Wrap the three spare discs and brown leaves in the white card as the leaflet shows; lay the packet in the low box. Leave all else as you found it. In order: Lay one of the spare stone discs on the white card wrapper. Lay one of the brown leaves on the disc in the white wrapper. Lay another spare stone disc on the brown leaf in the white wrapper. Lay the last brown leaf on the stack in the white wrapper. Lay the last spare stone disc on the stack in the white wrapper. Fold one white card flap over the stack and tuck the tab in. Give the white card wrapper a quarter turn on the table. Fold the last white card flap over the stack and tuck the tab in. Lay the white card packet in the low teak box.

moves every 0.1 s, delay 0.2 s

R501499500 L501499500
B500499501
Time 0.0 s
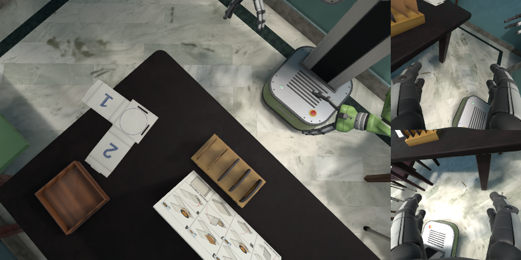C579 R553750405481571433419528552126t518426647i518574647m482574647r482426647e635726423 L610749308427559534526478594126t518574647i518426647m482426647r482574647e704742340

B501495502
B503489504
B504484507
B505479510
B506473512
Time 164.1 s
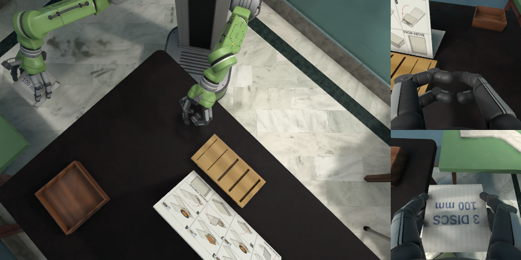C579 R354739338459579454426500567098t519440649i518554649m482567648r482432647e434710417 L496741301456564437418500557000t500500647i518489608m482489608r482511608e551725409

Rt500505500i500487500m500480503r500524503
Rt500504500r500524504
Rt500503500i500488500
Rt500502500i500491500m500484503r500522504
Rt500499500i500494501m500488503r500519504
Rt500497500i500498500m500492502r500514503 B501500503
Rt500495500i500499500m500493502r500512503 B504501514
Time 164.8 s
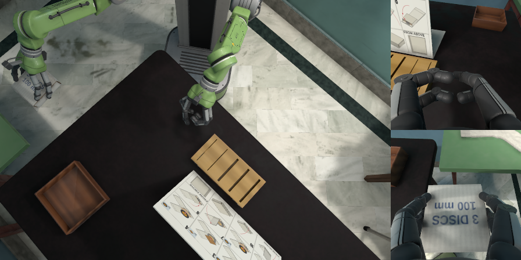C579 R354738338459579454426500567092t519445649i518553649m482566648r482431647e434710417 L496741301456564437418500557000t500500647i518489608m482489608r482511608e551725409

Ri500501500 B509502528
Rt500498499i500498500m500491502r500513503 B514502543
Rt500503500i500494501m500486503r500517504 B518503554
Rt500505500i500490500m500483503r500520503 B521504564
Rm500483503 B523504570
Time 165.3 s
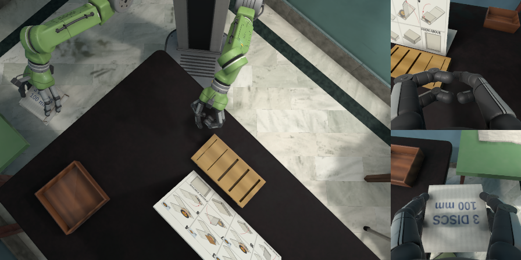C579 R369738314465579449418500557097t519441649i518554649m482567648r482432647e439710403 L513740295464564432412500547000t500500647i518489608m482489608r482511608e555725408

B523504572
Ri500493501m500486503r500519504 B523504572
Rt500499500i500495501m500488503r500517504 B522504568
Rt500497500i500498500m500491502r500515503 B520504561
Rt500495500i500499500m500493502r500513503 B516503551
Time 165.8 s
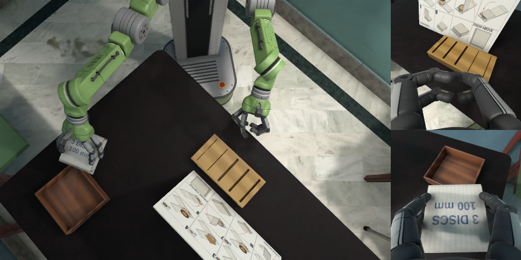C579 R410738269479579442406500534093t519445649i518553649m482566648r482431646e454710373 L555741288483564425403500522000t500500647i518489608m482489608r482511608e565725409

Ri500501500r500512503 B512502539
Ri500499500 B508501525
Rt499501499i500496500m500489502r500515503 B504501511
Rt499504500i500492501m500485503r500519504
Rt500505501i500491501m500483503r500520504
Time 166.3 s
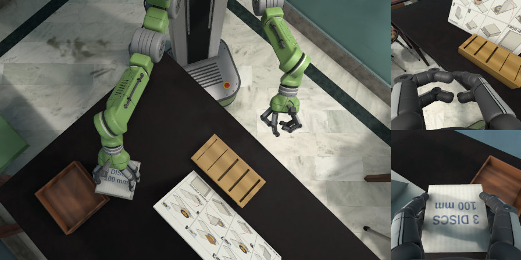C579 R434738251486579440402500522098t519440649i518554649m482567648r482432647e464710360 L575741289492564424400500510000t500500647i518489608m482489608r482511608e570725410

Ri500492501m500485503
Rr500519504
Rt500501500m500486503
Ri500493501
Rt500499500m500487503r500518504
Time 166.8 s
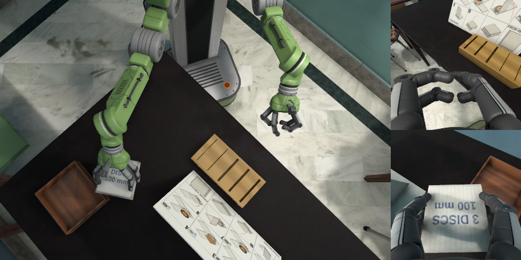C579 R434738252487579440402500522093t519445650i518553649m482566648r482431647e464710360 L575741289492564424400500510000t500500647i518489608m482489608r482511608e570725410

Ri500495500
Rm500488502r500517503
R500498502
R495499500500503500500
R487500499500506500500t500499499
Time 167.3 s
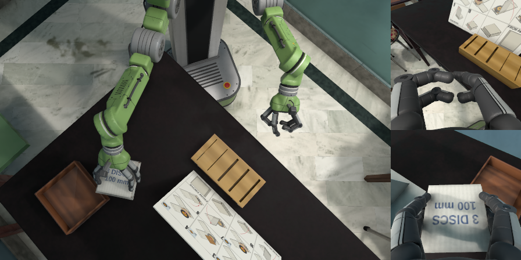C579 R434738252487579440402500522093t519444650i518553649m482566648r482431646e464710360 L575741289493564424400500510000t500500647i518489608m482489608r482511608e570725410

R476502497500511500500t500498499i500497500m500490502r500515503
R466504495500515500500i500498500m500491502r500514503
R460505493500517500500t500497500i500499500m500492502r500513503
R458506493500519500500t500497500i500501500m500494502r500511503
R458507494500519501500t500497500r500510503
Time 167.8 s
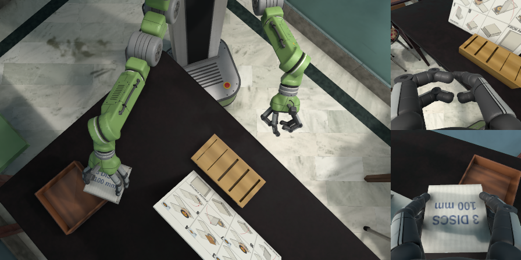C579 R419741249474579444409500542096t519442649i518554649m482566648r482431646e461709355 L575741289492564424400500510000t500500647i518489608m482489608r482511608e570725410

R460509494499519501500t500499500i500499500m500492502r500512503
R462512494499519501500t500503500i500494501m500486503r500516503
R466513494499517500500t500507501i500489501m500482504r500520504
R475510496500512500500t500507501i500488501m500481504r500521504
R485504499500508501500
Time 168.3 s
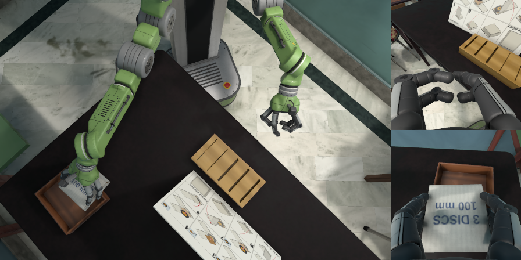C579 R397748246457579456429500570096t519443649i518554649m482567648r482432647e454707344 L575741289492564424400500510000t500500647i518489608m482489608r482511608e570725410

R493500501
R498498502499502500500
R500498502t500501500i500491501m500484503r500521504
Rt499500500i500492501m500485503r500519504
Rt500498499i500494500m500487502r500517503
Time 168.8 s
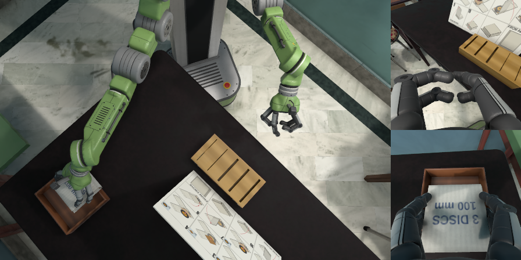C579 R392750245454579459435500576092t519445650i518553649m482566648r482431647e452706341 L575741289492564424400500510000t500500647i518489608m482489608r482511608e570725410

Ri500496500m500489502r500516503
Rt500498499
Rt500497500i500498500m500491502r500514503
R500498501t500496500i500501500m500494502r500511503
R498498499t500496500i500502500m500495502r500510503
R494499496t500499500i500499500m500492502r500511503
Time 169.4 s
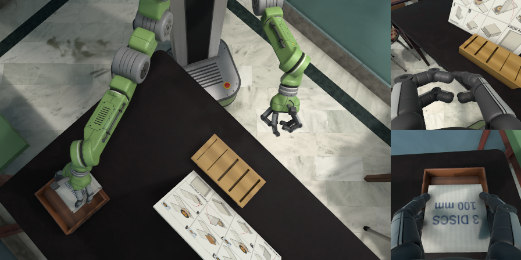C579 R392750245454579459435500576097t519441649i518554649m482567648r482431647e452706341 L575741289492564424400500510000t500500647i518489608m482489608r482511608e570725410

R489501490t500503500i500494500m500486503r500516503
R485503486t500508501i500487501m500479504r500522504
R485504486500500501500t500508501i500486501m500478504r500524504
R488507489i500487501m500480504r500523504e491500485 Le500499499
R493511494500500500500t500502500m500481503
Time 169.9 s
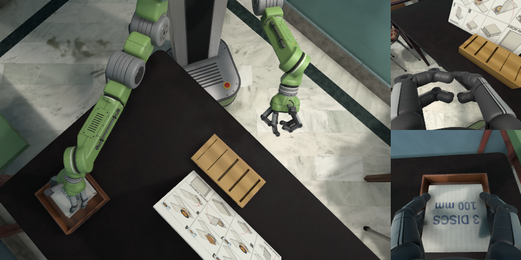C579 R385753239453579460435500576092t519445649i518554649m482566648r482432647e447703334 L575741289492564424400500510000t500500647i518489608m482489608r482511608e570725410

R497514499i500489500m500482503r500522503
R500514501t500501500i500490500m500483503r500521503
R501515502t500499500i500493501m500486503r500519504
R501513502t500498500i500497500m500490502r500516503
R501511502t500496499i500499500m500492502r500513503
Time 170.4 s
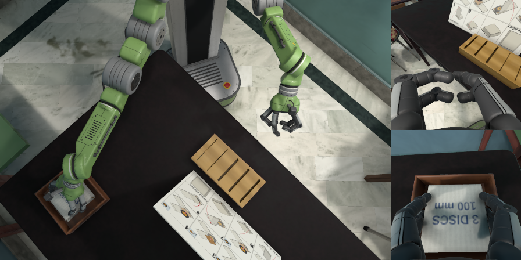C579 R383761237453579460435500576092t519445649i518553649m482566648r482431646e445705332 L575741289492564424400500510000t500500647i518489608m482489608r482511608e570724410

R501506501t500496500i500500499m500493502r500512503
R502503502t500496499i500501500m500493502
R501502502t500492499i500506500m500497501r500507502
Rt500488498i500516499m500505499r500498500
Rt499485497i500522496m500510497r500492498
